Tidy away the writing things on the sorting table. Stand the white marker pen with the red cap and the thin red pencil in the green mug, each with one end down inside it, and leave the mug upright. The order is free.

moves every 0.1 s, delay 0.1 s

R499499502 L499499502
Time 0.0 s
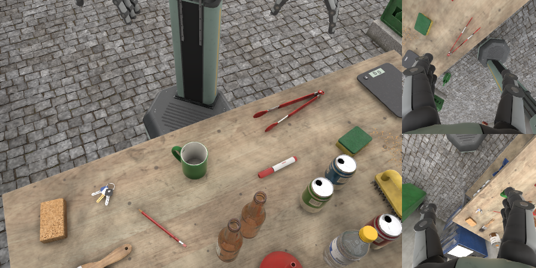C557 R443622426499600501594501465126t500425645i523574647m500574647r477574647e399538488 L568627426500600500407500536126t500576645i523426647m500426647r477426647e497542449

Li500498499r500498499
Li500490495r500490495
Li500486493r500486493
L500499501i500480489r500480489
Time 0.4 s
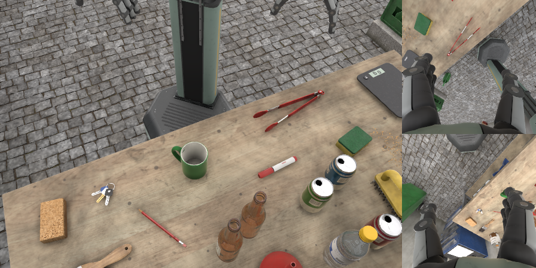C557 R443622426499600501594501465126t500425645i523574647m500574647r477574647e399538488 L568627426500600500407500536126t500576645i523424645m500426647r477424645e497542449

Li500485491r500485491
Li500487491r500487491
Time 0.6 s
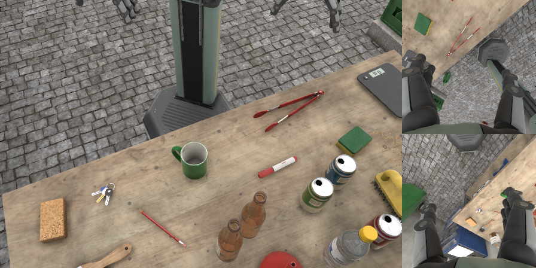C557 R443622426499600501594501465126t500425645i523574647m500574647r477574647e399538488 L568627426500600500407500536126t500576645i523413640m500426647r477413640e497542449

Li500491492r500491492
hold
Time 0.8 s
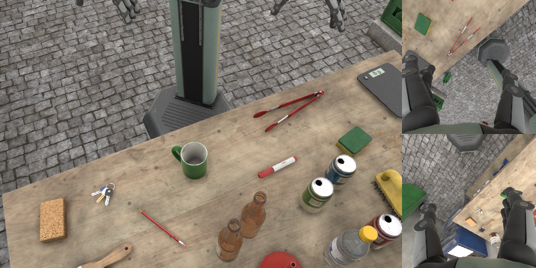C557 R443622426499600501594501465126t500425645i523574647m500574647r477574647e399538488 L568627425500600500407500536126t500576645i523404635m500426647r477404635e498542449

Li500496497r500496497
R500501502 L499500502
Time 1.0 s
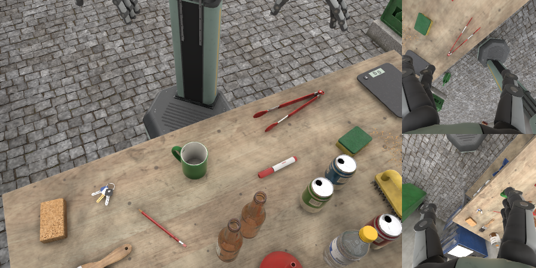C557 R443622426499600501594501465126t500425645i523574647m500574647r477574647e399538488 L568627425500600500407500536126t500576645i523400631m500426647r477400631e498542449

R500505502e501506499 L499504502e499506500
R499509501e501511499 L500509502e500511500
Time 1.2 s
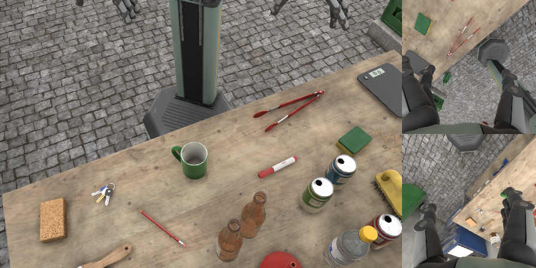C557 R443622426499600501594501465126t500425645i523574647m500574647r477574647e399538488 L568627426500600500407500536126t500576645i523397629m500426647r477397629e497542449

R499514501e501516499 L500514502e500516500
R500517501e501519499 L500517501e500519500
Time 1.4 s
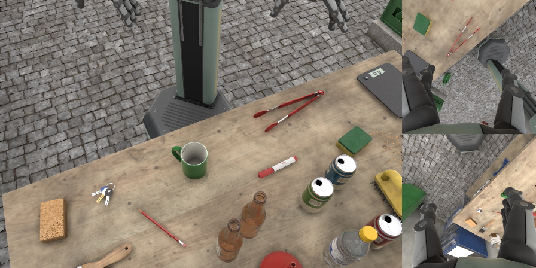C557 R443624426499600501594501465126t500425645i523574647m500574647r477574647e399540488 L568630426500600500407500536126t500576645i523397629m500426647r477397629e497545449

R500523502e500523498 L499522501e499523499
R499526502e499525497 L499525501e499525497
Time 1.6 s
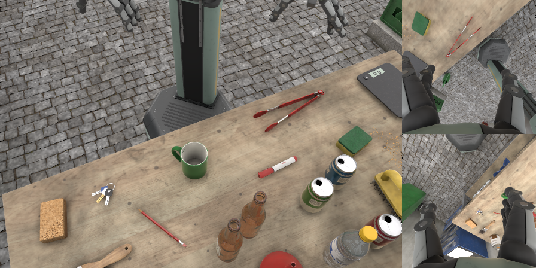C557 R443628426500600501594501465126t500425645i523574647m500574647r477574647e399544488 L568634426500600500407500536126t500576645i523397629m500426647r477397629e498548449

R499525502e499524497 L499525502e499524497
R500521502e500522498 L500522502e500522498
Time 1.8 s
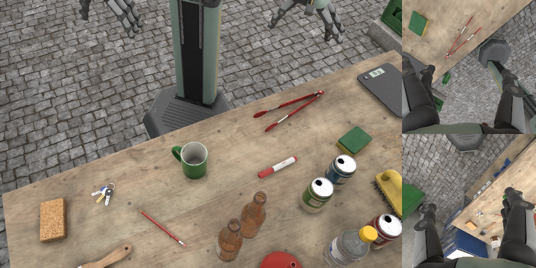C557 R443634426499600501594501465126t500425645i523574647m500574647r477574647e399549488 L568639425500600500407500536126t500576645i523397629m500426647r477397629e497554448

R500519502e500521499 L500519502e500520499
R500519502e501521499 L500518502e500520500
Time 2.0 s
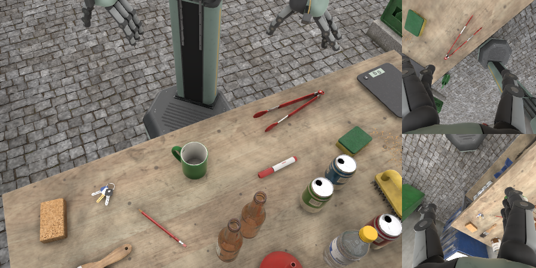C557 R443639426499600501594501465126t500425645i523574647m500574647r477574647e398554488 L568644426500600500407500536126t500576645i523397629m500426647r477397629e497558448

R499519501e501521499 L500518501e499520500
R499519501e501521499 L499519501e499521500
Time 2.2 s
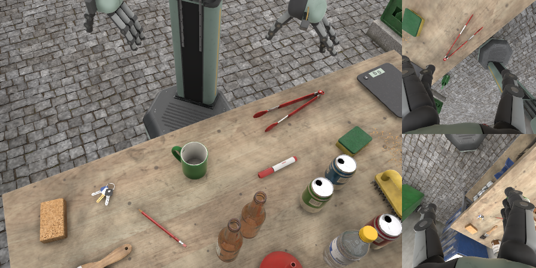C557 R443643426499600501594501465126t500425645i523574647m500574647r477574647e398558488 L568649426500600500407500536126t500576645i523397629m500426647r477397629e498563448

R499520502e501521499 L499520501e499521499
R500519502e501521499 L499519502e500521500
